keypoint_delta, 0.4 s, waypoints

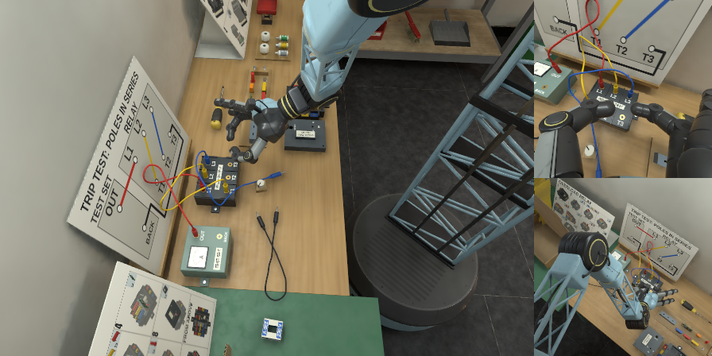R -91 724 559, -79 59 -15, -24 -7 97, 23, tips 0 -24 158, 30 125 157, 0 22 160, -30 124 157. Camera 872, 1 85 53, 100 -1 0

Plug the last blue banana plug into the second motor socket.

R508439453545560567551540574t500499500m500500500r500500500
